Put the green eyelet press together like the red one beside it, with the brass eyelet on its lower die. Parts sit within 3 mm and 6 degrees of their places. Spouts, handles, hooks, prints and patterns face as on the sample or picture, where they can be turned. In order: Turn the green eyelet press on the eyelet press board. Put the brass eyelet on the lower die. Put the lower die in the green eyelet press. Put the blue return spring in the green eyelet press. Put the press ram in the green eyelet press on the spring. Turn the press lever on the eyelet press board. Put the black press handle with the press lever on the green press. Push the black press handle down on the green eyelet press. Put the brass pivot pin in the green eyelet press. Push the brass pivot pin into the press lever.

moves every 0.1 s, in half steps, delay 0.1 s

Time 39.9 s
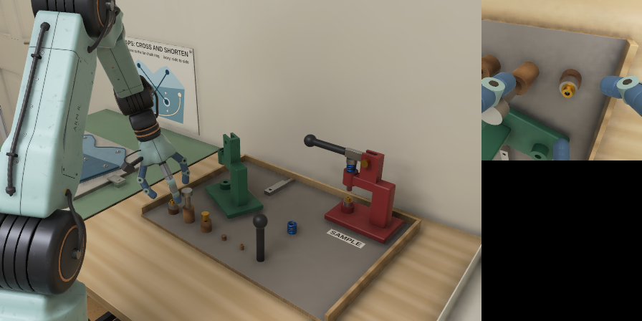C527 R452647491525597498460513591085t500444647i541524647m458524647e436526430

Rt500509500i489494500m511494500
Rt500509500i489494500m511494500
Rt500512500i489494500m511494500
Rt500512500i495497500m505497500
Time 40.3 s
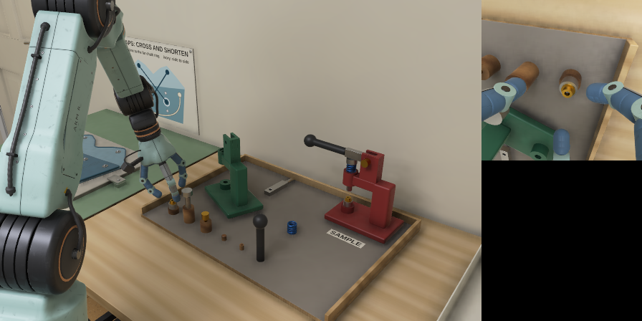C527 R452647491525597498460513591059t500455647i529517647m470517647e436526430

Rt500512500i496497500m505497500
Rt500512500
Rt500508497i487493495m513493495
Rt500503500i499500500m501500500
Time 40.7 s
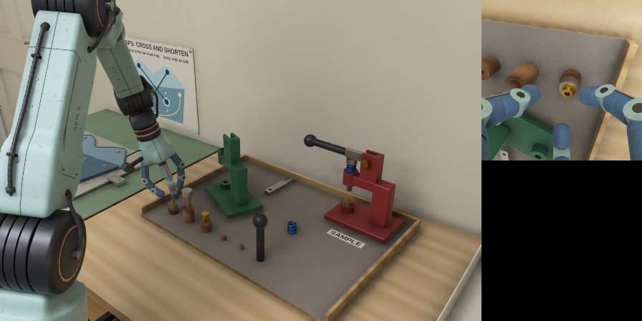C527 R452647491525597498460513591037t500471646i522512646m478512646e436526430

Rt500502500m499501500
hold
hold
R498518499
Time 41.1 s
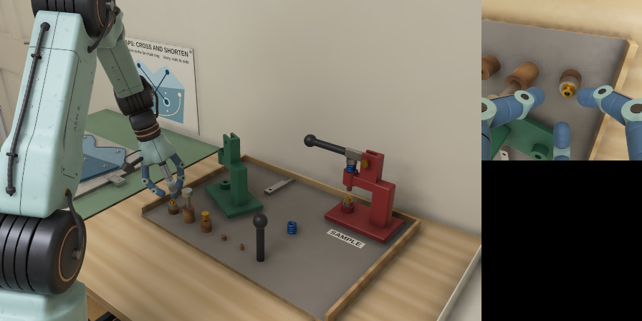C527 R452647491525597498460513591037t500473646i523513647m477513646e436526430

R498538499
R499542502
R499534502
R500520500
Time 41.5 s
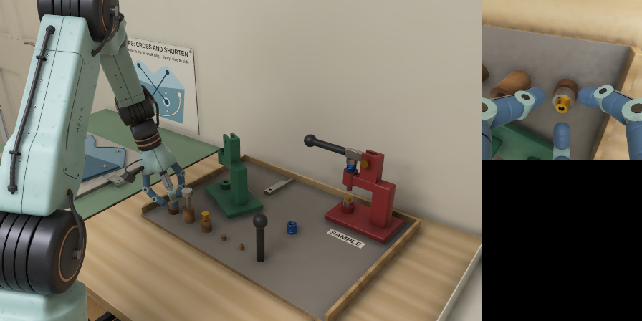C527 R452654491525597497460513591037t500473646i523513647m477513646e436529433

hold
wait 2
Rt500504500i495497499m504498500
Ri495497499
Rt500504500i495497500m504498500
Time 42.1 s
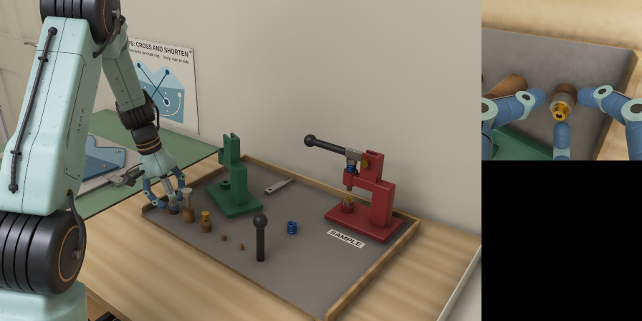C527 R452655491525597498460513591033t500475646i521512647m479513646e436530435

Rt500504500i496498500m504498500
Rt500504500i497498500m504498500
Rt500504500i496497500m504498500
Rt500504500i496498500m504497500
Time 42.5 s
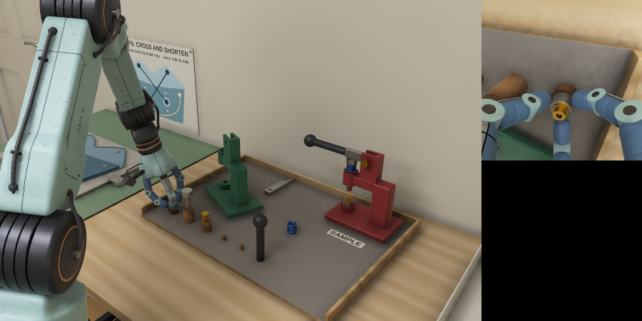C527 R452655491525597498460513591022t500481646i516509646m484510646e436530435

Rt500504500i496498500m504497500
Rt500499500i499500500m500499500
Rt500504498i493496497m506496497
Rt500510496i487492493m512493493
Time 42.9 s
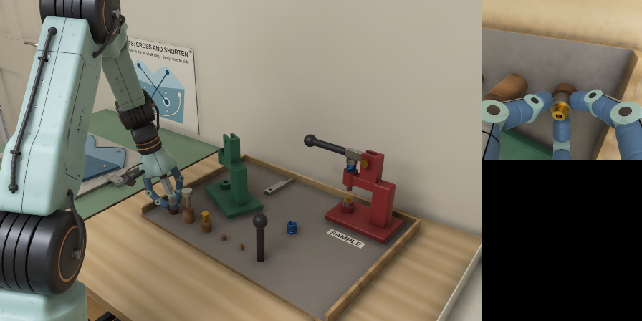C527 R452655491525597498460513591020t500481647i515509647m485509647e436530435

Rt500514494i483490490m517491490
Rt500512494m515491491
hold
Ri484490490
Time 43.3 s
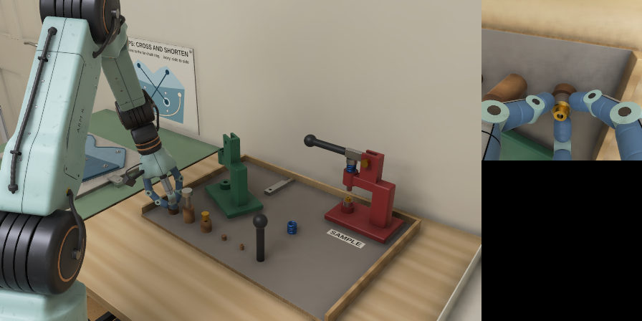C527 R452655491525597498460512591017t500483646i514508647m487509646e436530435

hold
hold
R503480499
R504458501
R506438507500502500500
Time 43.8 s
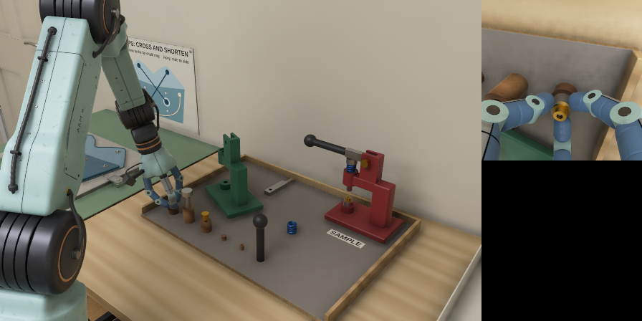C527 R452653491525597498460513591016t500483646i514508646m486508646e436528432

R511426517500508500500
R525426537501516498500
R539440555501520498500
R552466573499522497500
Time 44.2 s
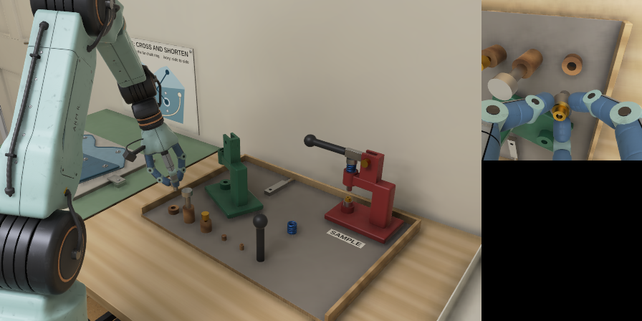C527 R455639495525597496466512593016t500483646i514508646m486508646e436525429

R557490581499522497500
R560500584501522498500
R558502584503524499500
R557508581503536499500
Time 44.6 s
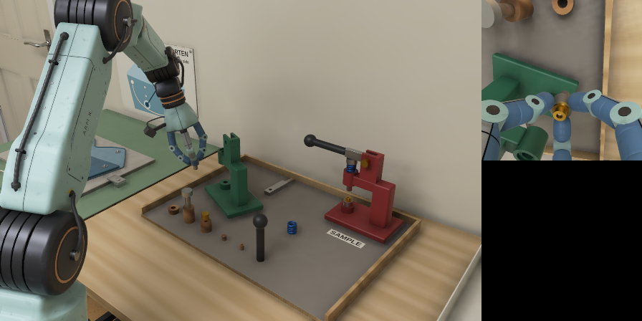C527 R467635512525596491482513598016t500483646i514508646m486508646e440535440

R552516577503548499500
R542524560502562501500
R525528535501564503500
R521524508502548501500
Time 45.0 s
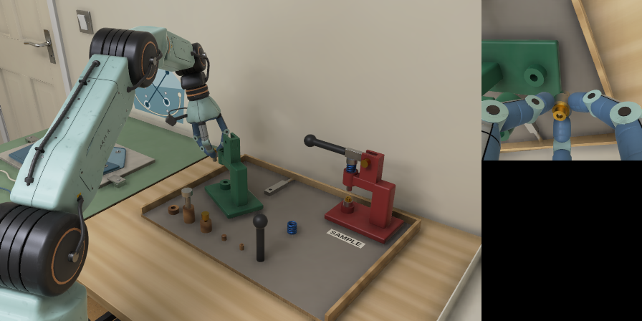C527 R479639528519597482524513596016t500483646i514508646m486508646e448562458

R519516490502526501500
R511506487502510501500
hold
hold
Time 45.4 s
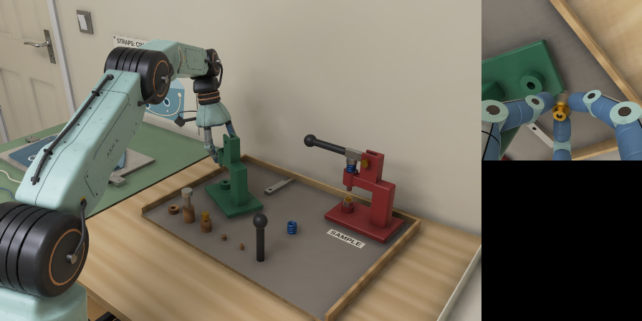C527 R482642527515597480541513590016t500483646i514508646m486508646e450563458

hold
R503508482502500501500
R505514463503500503500
R511512453
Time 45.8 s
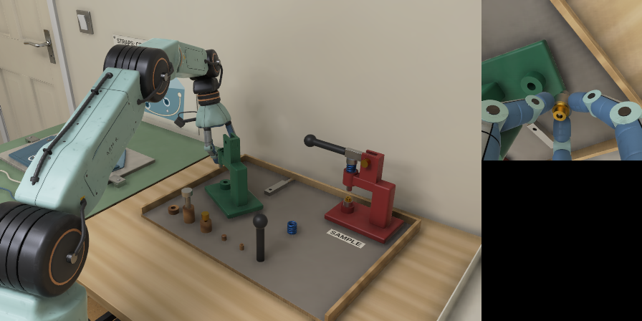C527 R482643524514597481541512591016t500483646i514508646m486508646e450558455

R513510454501500503500
R514512463
R512510474
R507506486
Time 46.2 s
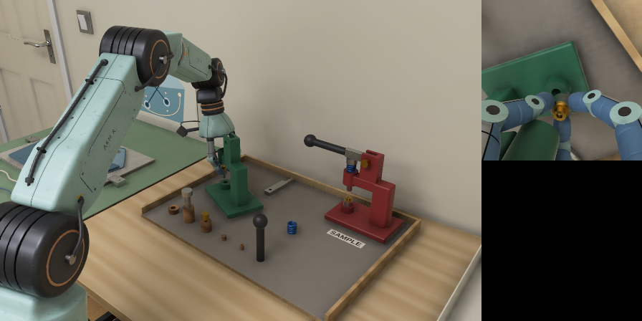C527 R484645516513597482540512591016t500483646i514508646m486508646e452552451

hold
R500500500
hold
hold
R500504500
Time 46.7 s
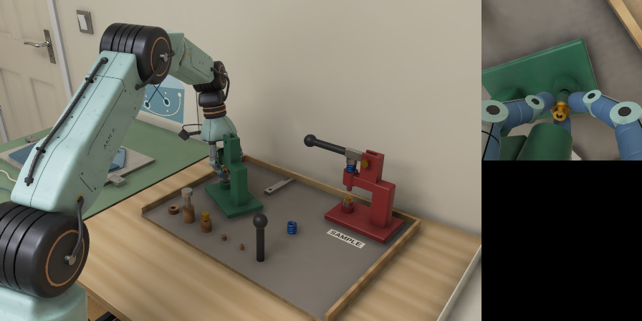C527 R485646514513597482540512591016t500483646i514508646m486508646e452551450

R500508500
R501510503
R499510502
R500506500
